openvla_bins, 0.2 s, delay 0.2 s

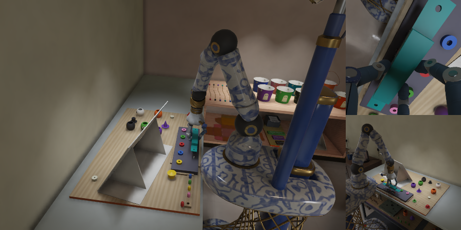R 108 114 1264, -6 88 47, -99 -11 8, 38, tips 0 -29 147, 23 13 146, -22 13 146. Base. Camera 787, 6 -88 -47

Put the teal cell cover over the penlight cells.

128 130 129 128 128 128 40 128 128 128 128 128 128 127 128 128 128 128 128
